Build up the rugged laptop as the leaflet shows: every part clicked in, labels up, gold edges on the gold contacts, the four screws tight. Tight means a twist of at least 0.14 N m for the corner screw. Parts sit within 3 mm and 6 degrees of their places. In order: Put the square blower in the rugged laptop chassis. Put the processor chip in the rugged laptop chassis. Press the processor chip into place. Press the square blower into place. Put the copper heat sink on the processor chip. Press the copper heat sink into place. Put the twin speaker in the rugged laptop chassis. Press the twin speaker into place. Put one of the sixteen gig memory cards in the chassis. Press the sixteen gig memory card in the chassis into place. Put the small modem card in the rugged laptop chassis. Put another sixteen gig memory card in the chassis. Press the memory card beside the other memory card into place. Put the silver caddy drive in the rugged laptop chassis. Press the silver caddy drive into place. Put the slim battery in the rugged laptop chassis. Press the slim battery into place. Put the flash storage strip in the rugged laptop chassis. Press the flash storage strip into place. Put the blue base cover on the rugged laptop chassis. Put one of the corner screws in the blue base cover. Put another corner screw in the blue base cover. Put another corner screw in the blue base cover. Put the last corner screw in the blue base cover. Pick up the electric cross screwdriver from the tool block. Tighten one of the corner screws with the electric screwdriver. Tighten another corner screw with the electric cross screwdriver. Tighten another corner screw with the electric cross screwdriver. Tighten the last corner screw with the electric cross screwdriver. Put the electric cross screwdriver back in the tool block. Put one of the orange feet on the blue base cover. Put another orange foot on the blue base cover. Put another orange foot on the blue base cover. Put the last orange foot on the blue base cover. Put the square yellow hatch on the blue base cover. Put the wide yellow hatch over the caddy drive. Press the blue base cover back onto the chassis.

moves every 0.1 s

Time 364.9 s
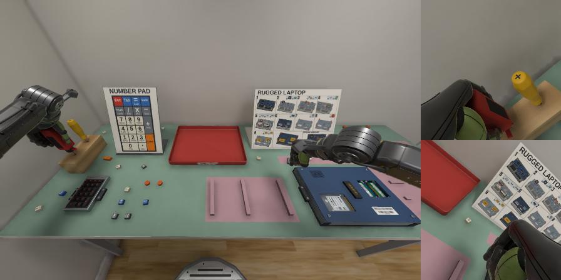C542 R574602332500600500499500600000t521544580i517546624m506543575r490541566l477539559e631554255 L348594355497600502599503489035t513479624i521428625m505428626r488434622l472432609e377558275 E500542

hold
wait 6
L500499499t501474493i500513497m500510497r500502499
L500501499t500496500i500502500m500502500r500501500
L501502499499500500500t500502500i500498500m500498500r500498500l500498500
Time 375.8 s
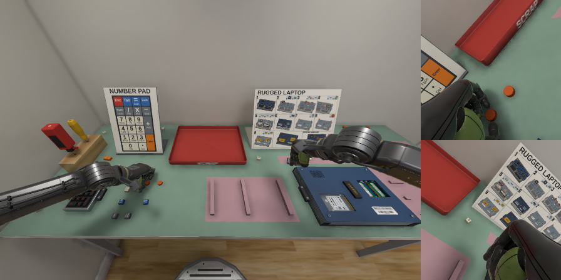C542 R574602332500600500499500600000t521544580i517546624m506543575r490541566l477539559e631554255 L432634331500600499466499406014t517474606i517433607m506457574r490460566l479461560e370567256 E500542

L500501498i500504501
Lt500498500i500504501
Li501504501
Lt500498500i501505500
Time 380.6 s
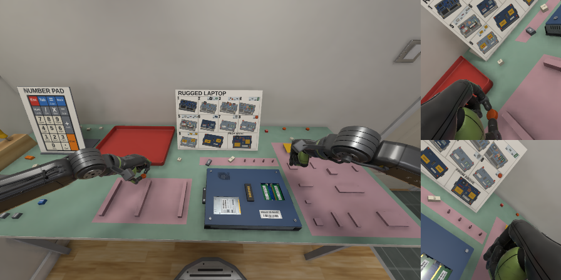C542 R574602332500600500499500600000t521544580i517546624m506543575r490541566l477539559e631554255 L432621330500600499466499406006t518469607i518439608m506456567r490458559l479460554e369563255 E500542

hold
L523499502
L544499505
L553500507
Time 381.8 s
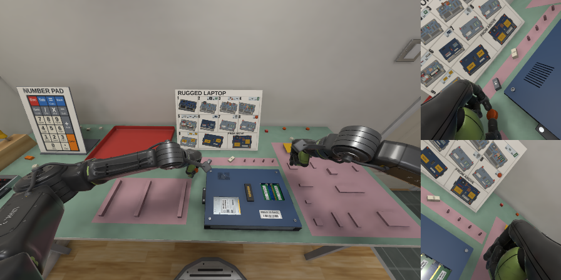C542 R573602332500600500499500600000t521544580i517546624m506543575r490541566l477539559e631554255 L486621337500600499465499406006t518469607i518439608m506456567r490458559l479460554e403579296 E500542

L548499504
L530499503
hold
hold
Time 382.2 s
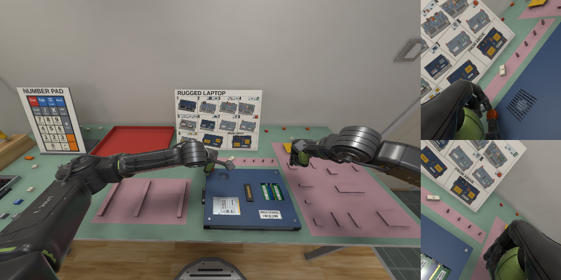C542 R573602332499600500499500600000t521544580i517546624m506543575r490541566l477539559e630554255 L500621339499600500465499406006t518469607i518439608m506456567r490458559l479460554e415580302 E500542

hold
L499499499
hold
L499500500
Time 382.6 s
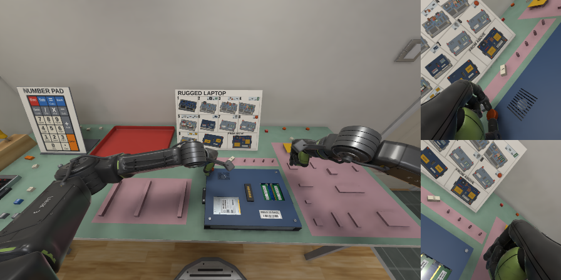C542 R573602332499600500499500600000t521544580i517546624m506543575r490541566l477539559e631554255 L500621339500600500465500406006t518469607i518439608m506456567r490458559l479460554e415580302 E500542

L498502500
R499499499 L497504500
L497505500
L498504500
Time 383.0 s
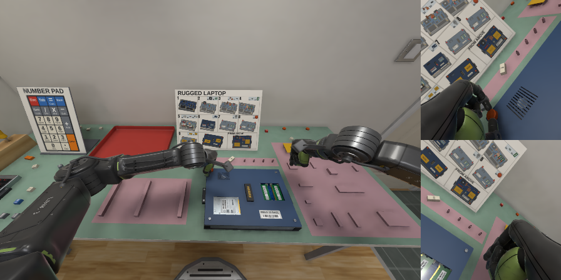C542 R573602332499600500499500600000t521544580i517546624m506543575r490541566l477539559e631554255 L499623339500600500465500406006t518469607i518439608m506456567r490458559l479460554e414581302 E500542

hold
hold
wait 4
L499499498
hold
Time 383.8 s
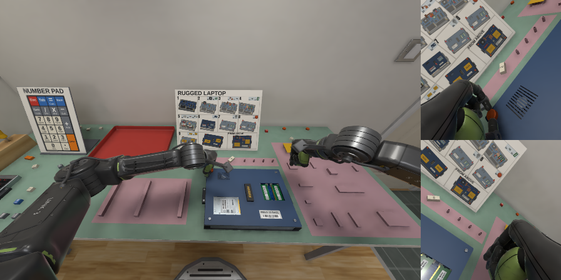C542 R573602332499600500499500600000t521544580i517546624m506543575r490541566l477539559e631554255 L499623339500600500465500406006t518469607i518439608m506456567r490458559l479460554e414581301 E500542

hold
hold
L499499500
L498499500
hold
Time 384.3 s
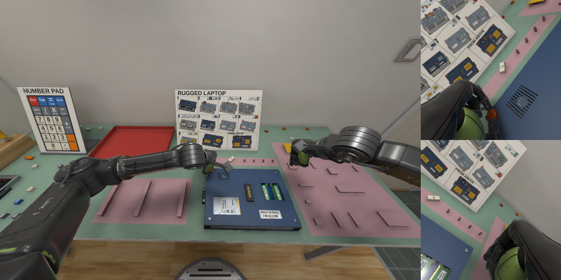C542 R573602332499600500499500600000t521544580i517546624m506543575r490541566l477539559e630554255 L499623339500600500465500406006t518469607i518439608m506456567r490458559l479460554e414581301 E500542

hold
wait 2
L499501499
L499503499
L499504499
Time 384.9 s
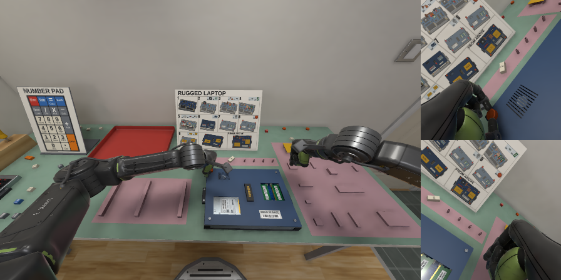C542 R573602332499600500499500600000t521544580i517546624m506543575r490541566l477539559e631554255 L499624339500600500465500406006t518468606i518438608m506456567r490458559l479460554e414581301 E500542

L499504499
L499504500
hold
hold
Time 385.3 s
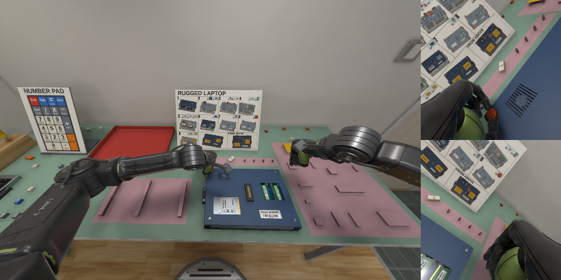C542 R573602332499600500499500600000t521544580i517546624m506543575r490541566l477539559e631554255 L499624340500600500465500407006t518469606i518439607m506456567r490458559l479460554e414582301 E500542

hold
L499500500t500498499i500502499
Lt500499500i500501500
Lt500501500i500499500
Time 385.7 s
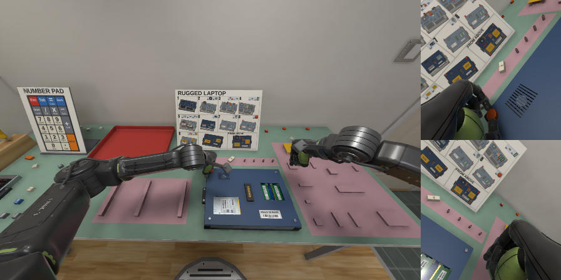C542 R573602332499600500499500600000t521544580i517546624m506543575r490541566l477539559e631554255 L499624340500600500465500407006t518469607i518439607m506456567r490458559l479460554e414582301 E500542

L499499499
L499497499t500503500i500497500
L500494498t500505501i500496500
L500492498t500504500
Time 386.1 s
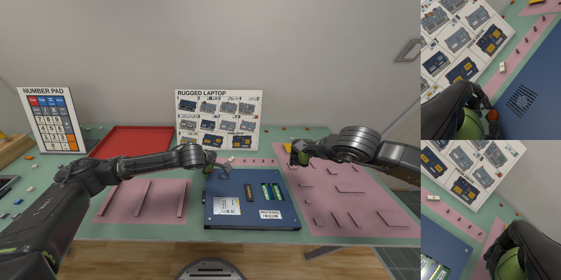C542 R573602332499600500499500600000t521544580i517546624m506543575r490541566l477539559e631554255 L499623339500600500465500406013t518473607i518435608m506456567r490458559l479460554e414581301 E500542

L500492497t499501500i499497500m500501503r500500502l500500502
Lm500501505l500501504
Lm500500505l500501504
Lm500500504r500500502
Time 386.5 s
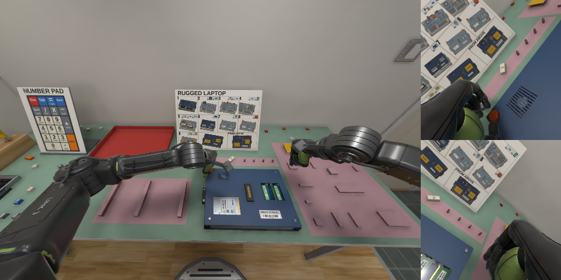C542 R573602332499600500499500600000t521544580i517546624m506543575r490541566l477539559e631554255 L499622339500600500465500406013t517473607i517433608m506456572r490458562l478461558e414581302 E500542

Lr500500502l500500502
Lt500495499i500505500m500500502r500501504
Ll501500501
Li501505500r500501502
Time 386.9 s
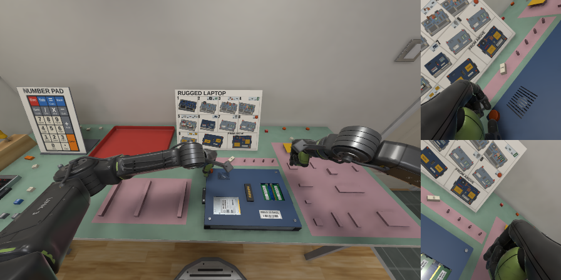C542 R573602332499600500499500600000t521544580i517546624m506543575r490541566l477539559e631554255 L499622339500600500465500406007t517469606i518437608m506457574r490459566l479461559e414581302 E500542

Lt500498500i500504500
hold
Lt500499500
Lt500501500i500502499
Lt501499499i501503498m500500497r500500498l500500498
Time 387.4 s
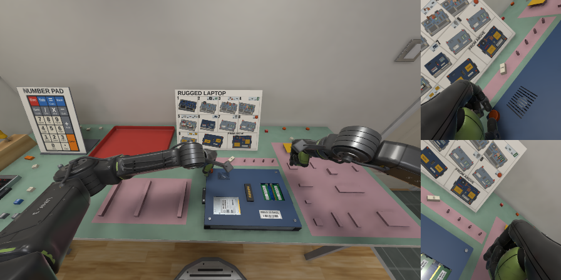C542 R573602332499600500499500600000t521544580i517546624m506543575r490541566l477539559e631554255 L499622339500600500465500406004t517468606i518440608m506457574r490460566l479461559e414581302 E500542

Lt501500500i500501500m500500501r500501500l500501500
Lt500498499i500502499m500500499r500500499l500500499
Lt500499501i500498501m500500502r500500501l500500501
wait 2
L499501500
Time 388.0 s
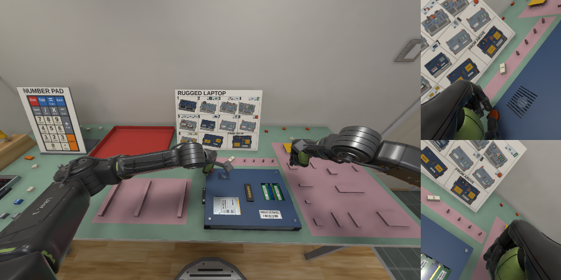C542 R573602332499600500499500600000t521544580i517546624m506543575r490541566l477539559e631554255 L499622339500600500465500406003t518466606i519440608m506457574r490460566l478461559e414581302 E500542

L499506499
L499510499
L499513498i499500501
L499516498t500501501
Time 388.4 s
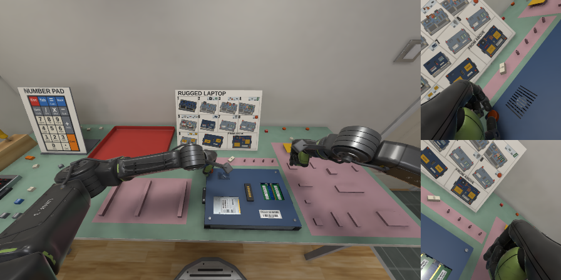C542 R573602332499600500499500600000t521544580i517546624m506543575r490541566l477539559e631554255 L499623340501600501465501406002t517466605i519441606m506457574r490460566l478461560e414582302 E500542

L499516498t500499501i499500501m500500499
L498517498498500502500t501498501i500501501m500500497r500500498l501500498
L498517498497500503500r500500497
Lm500500497l501500497
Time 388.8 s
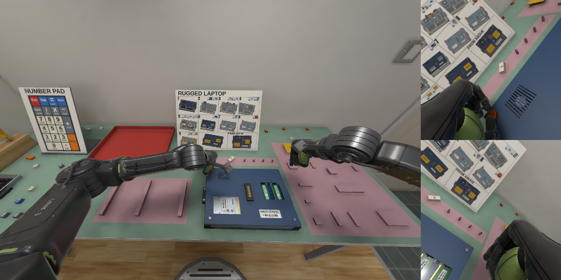C542 R573602332499600500499500600000t521544580i517546624m506543575r490541566l477539559e631554256 L499624340500600501465500406001t517465603i519440604m506457572r490460563l479461558e415582302 E500542

L498517499498500502500m500500497r500500497
Lm500500497r500500497l500500498
hold
Lm500500497r500499498l500499498
L499498501499499501500t501500502i500500502m500500499r500499499l500499499
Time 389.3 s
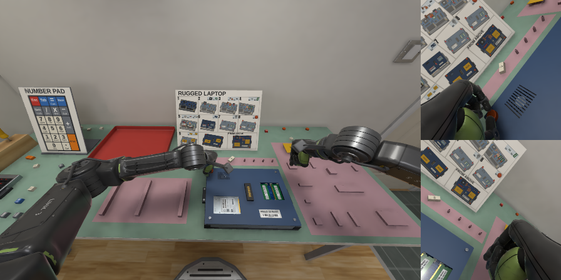C542 R573602333499600500499500600000t521544580i517546624m506543575r490541566l477539559e631555256 L499624340500600501465501406001t517465603i519440604m506457568r490460560l479461555e415582302 E500542

L498494500498498502500t501504503i499496503m500500502r500500502l501500502
L491488499499496501500t500509503i499492502m500500506r500500504l500500503
L478480496500495500500t500510501i499492501m500500506l500500503
L463479496501494500500r500499503l500500502
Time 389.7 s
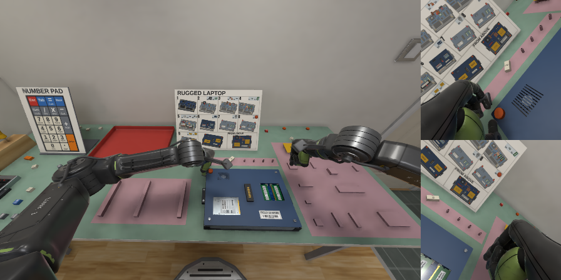C542 R573602332499600500499500600000t521544580i517546624m506543575r490541566l477539559e630554254 L495619338498600499469498405012t517472607i518434607m506457572r490460563l478460557e412580301 E500542

L452487496500494500500r500500502l500500502
L446495496500494500500m500500501r500500502e458491476
L445498496500494500500e457490472
L445499496500493500500l501501501e460490469
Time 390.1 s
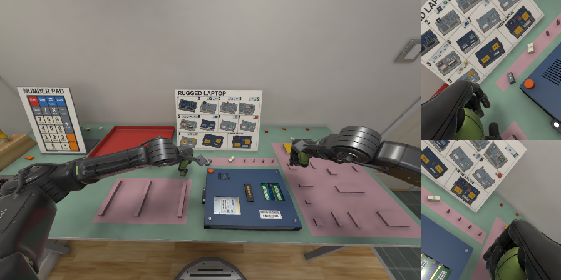C542 R573602332499600500499500600000t521544580i517546624m506543575r490541566l477539559e631554255 L473616337498600499478499402016t518475606i517432607m506457574r490459566l478460559e395576291 E500542

L445499496499493500500
L445498496499494500500
L445499496500494501500
L445498496500494501500
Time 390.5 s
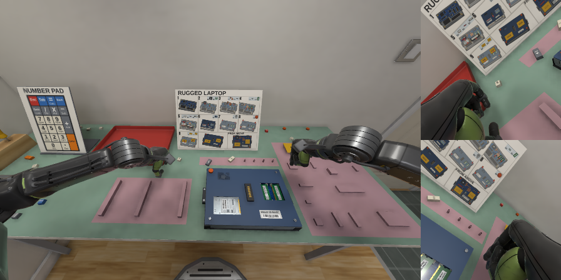C542 R574601332499600500499500600000t521544580i517546624m506543575r490541566l477539559e631554255 L449615336498600499488499401016t518475606i517432607m506457574r490459566l479461560e379571275 E500542

L445498496500494500500
L445498496500493500500
L445499495500493500500
L445499496500493500500
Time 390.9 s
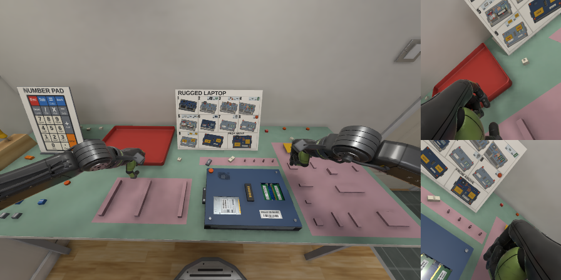C542 R574602332499600500499500600000t521544580i517546624m506543575r490541566l477539559e631554255 L425615334498600499498499400016t518475606i517432607m506457574r490459566l479461560e370564257 E500542

L445498496500494500500
L446498496500494500500
L445498496500493500500
L445499496500493500500
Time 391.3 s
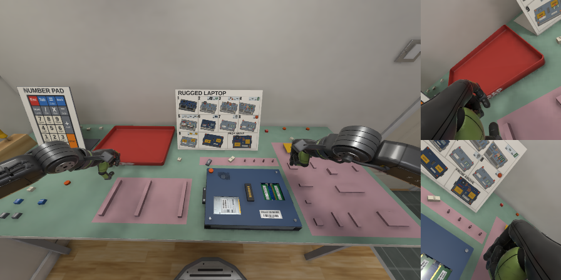C542 R574601332500600500499500600000t521544580i517546624m506543575r490541566l477539559e631554255 L401615333499600498508498400016t518475606i517432607m506457574r490459566l479461560e366557243 E500542

L446498496500494500500
L446498496500494501500
L445499497500493501500
L446499497500493500500
